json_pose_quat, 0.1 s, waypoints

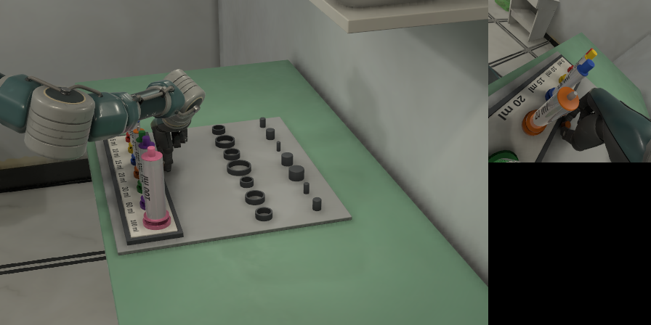R 475 7 25, 0 1 -100, -29 96 0, 1, tips 15 35 124, 16 59 125, 6 44 69, -10 40 61, -21 40 55. Camera 590 -1510 805, 3 89 -46, 100 -4 -2
{"arm": {"position": [0.475, 0.007, 0.025], "rotation": [0.002, -0.147, 0.989, 0.003], "gripper": 0.001, "thumb": [0.015, 0.035, 0.124], "index": [0.016, 0.059, 0.125], "middle": [0.006, 0.044, 0.069], "ring": [-0.010, 0.040, 0.061], "little": [-0.021, 0.040, 0.055]}}

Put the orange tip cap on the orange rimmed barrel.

{"arm": {"gripper": 0.000, "thumb": [0.016, 0.044, 0.120], "index": [0.018, 0.050, 0.121], "middle": [0.006, 0.044, 0.067], "ring": [-0.010, 0.040, 0.059], "little": [-0.021, 0.040, 0.053]}}
